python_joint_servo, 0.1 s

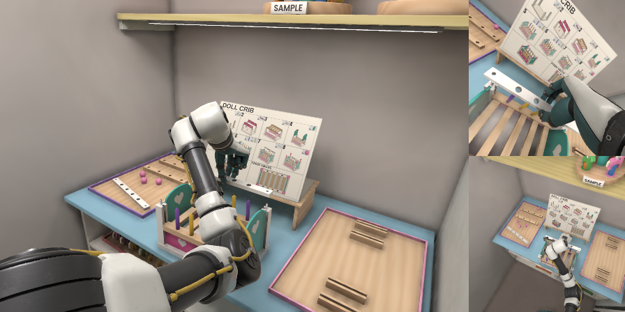R joints 42 47 90 15 -102 46, 502 -581 212, 0 0 -100, 51 -86 0, 18, tips 16 30 124, 24 63 125, 6 63 125, -10 43 56, -22 42 51. Torso joints 259. Base. Camera -157 -237 601, 80 -44 -40, -47 -88 3
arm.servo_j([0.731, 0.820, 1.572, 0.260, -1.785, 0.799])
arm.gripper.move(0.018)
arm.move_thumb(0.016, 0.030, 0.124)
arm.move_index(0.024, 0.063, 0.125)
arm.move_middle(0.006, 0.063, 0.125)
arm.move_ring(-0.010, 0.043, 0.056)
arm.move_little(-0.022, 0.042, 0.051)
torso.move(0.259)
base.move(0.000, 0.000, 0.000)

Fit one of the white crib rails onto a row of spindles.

arm.servo_j([0.709, 0.812, 1.554, 0.255, -1.750, 0.806])
arm.gripper.move(0.003)
arm.move_thumb(0.016, 0.041, 0.121)
arm.move_index(0.024, 0.058, 0.124)
arm.move_middle(0.006, 0.057, 0.122)
arm.move_ring(-0.010, 0.042, 0.056)
arm.move_little(-0.021, 0.041, 0.052)
